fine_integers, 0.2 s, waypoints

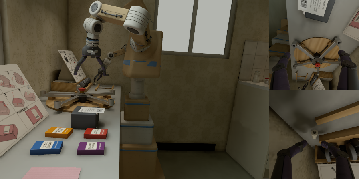R 391 -577 837, 47 -22 -85, 42 91 0, 36, tips 0 -27 146, 0 26 147. L 289 392 1019, 9 -30 -95, 96 28 0, 126, tips 0 75 146, 0 -74 147. Base. Camera 129 1337 1125, -8 -98 -19, -100 7 6
39120,-57666,83714,5620,25431,-1584,3578,0,-2652,14594,0,2586,14670,28926,39174,101865,17277,22991,-2741,12610,0,7455,14602,0,-7405,14655,0,0,0

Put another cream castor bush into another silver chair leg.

39222,-57679,81486,5599,25320,-1599,3587,0,-2659,14592,0,2565,14661,28918,39179,101866,17273,22983,-2744,12610,0,7455,14602,0,-7405,14655,-1,10,0
